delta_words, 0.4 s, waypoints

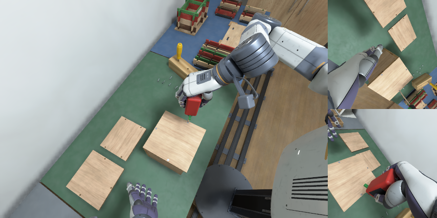R 80 441 253, 0 100 1, -100 0 9, 36, tips 15 22 124, 21 74 126, 4 72 125, -13 66 122, -27 68 110. L -54 506 47, 34 26 90, 39 -91 12, 31, tips 56 -103 74, 27 -145 95, 4 -154 102, -18 -145 97, -40 -123 85. Base. Camera 773, -3 88 47, 100 3 0

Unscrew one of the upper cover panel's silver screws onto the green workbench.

R right 1 down 11 tipaway 0 close 15t504538485i500475493m501486495r500500500l500500500 L right 0 close 1t500500500i500500501m500501501r500500500l500499499 B500500500
